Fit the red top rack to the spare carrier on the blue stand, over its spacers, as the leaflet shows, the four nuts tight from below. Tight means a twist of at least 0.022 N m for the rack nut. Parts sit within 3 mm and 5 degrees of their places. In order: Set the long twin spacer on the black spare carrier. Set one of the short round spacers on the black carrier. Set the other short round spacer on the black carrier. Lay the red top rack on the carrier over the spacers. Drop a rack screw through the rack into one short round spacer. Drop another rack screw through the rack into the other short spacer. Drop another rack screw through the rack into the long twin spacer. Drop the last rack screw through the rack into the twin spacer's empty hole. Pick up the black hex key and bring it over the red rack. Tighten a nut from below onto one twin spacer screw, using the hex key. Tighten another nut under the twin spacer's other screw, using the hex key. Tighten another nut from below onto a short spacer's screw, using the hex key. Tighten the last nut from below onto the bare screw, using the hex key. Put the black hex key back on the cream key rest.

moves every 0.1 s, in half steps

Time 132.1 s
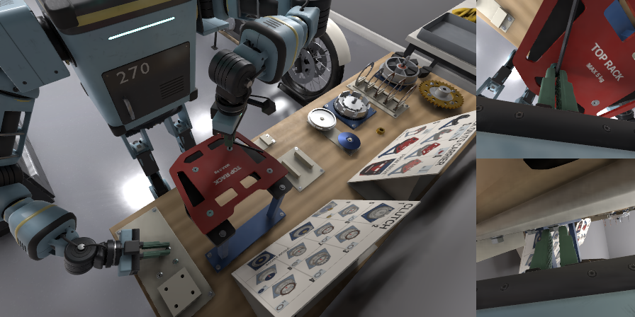C556 R457691299589542518480500598011e348648333 L501634354500600500465500406005e549577414

R500450498
R500462500
hold
hold
hold
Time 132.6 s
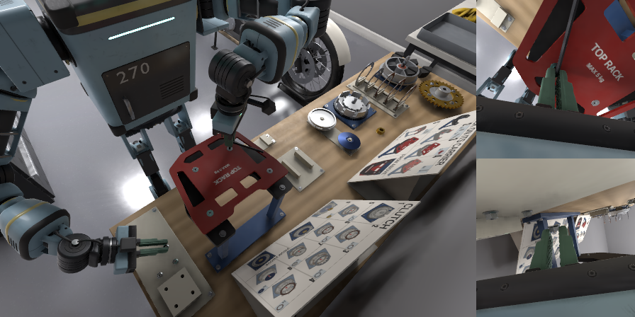C556 R457684299589542518480500598011e346644331 L501634354500600500465500406005e549577414

hold
hold
R502498500e496482484
Re494468473
R500500500e494466473
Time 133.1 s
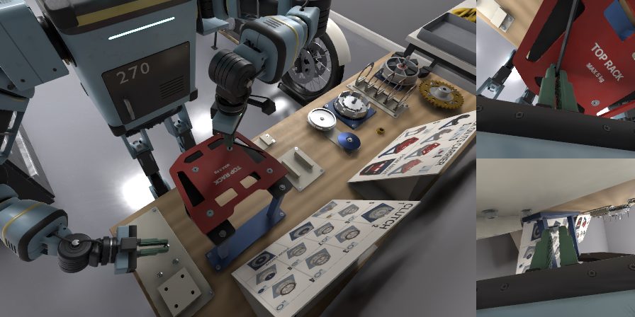C556 R457684299589542518480500598011e345641328 L501634354500600500465500406005e549577414

Re496468474
Re498470474
Re501472476
Re501472478
